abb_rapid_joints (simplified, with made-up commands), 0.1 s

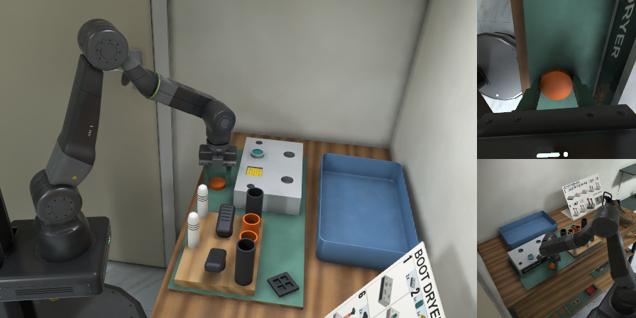R joints -22 30 91 0 59 -61, 508 110 827, 0 0 -100, 99 -12 0, 51. Torso joints 300. Base. Camera 394 -1035 1673, 13 82 -55, 99 -12 5
MoveAbsJ [-21.8,30.0,90.7,0.1,59.2,-61.4], v10, fine, tool0;
g_MoveTo 51.3;
Set_torso [300.1];
Set_base [0.0,0.0,0.0];

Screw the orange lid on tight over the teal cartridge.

MoveAbsJ [-21.8,29.2,90.0,0.1,60.8,-62.0], v40, fine, tool0;
g_MoveTo 46.3;
Set_base [-0.1,-0.1,0.0];
